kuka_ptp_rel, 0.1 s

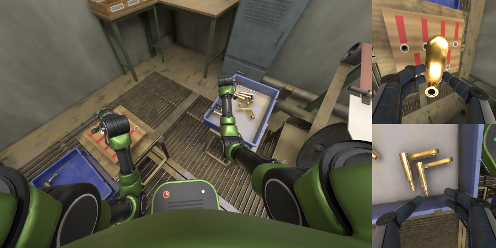R joints 4 30 85 -20 -89 -149, 653 -288 609, -12 5 -99, -76 63 13, 40, tips 0 -29 146, 12 28 147, -12 28 147. L joints 3 -3 142 -38 -81 -155, 469 350 724, 31 33 -89, 65 61 45, 28, tips 0 23 145, 12 -23 146, -12 -22 146. Torso joints 292. Base. Head -4 58. Camera 102 -5 1283, 53 -4 -85, -7 -100 0

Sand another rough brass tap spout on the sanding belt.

R: PTP_REL {A1 0.73, A2 -1.07, A3 -0.42, A4 0.67, A5 2.34, A6 -1.38}
R: GRIP(40.3)
L: PTP_REL {A1 4.14, A2 0.78, A3 -0.30, A4 3.24, A5 -2.17, A6 -1.04}
L: GRIP(13.2)
